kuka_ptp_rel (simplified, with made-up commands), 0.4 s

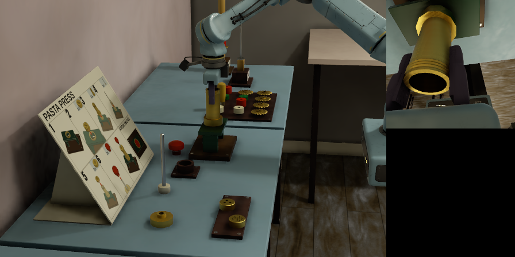R joints 34 54 60 91 151 -77 58, 620 -1 164, 0 0 -100, 3 -100 0, 41. Torso joints 498. Camera 342 1790 727, 18 -92 -34, -98 -18 -2

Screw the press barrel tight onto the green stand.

PTP_REL {A1 -6.44, A2 -8.00, A3 -13.86, A4 3.50, A5 8.57, A6 10.53, A7 40.75}
GRIP(0.8)
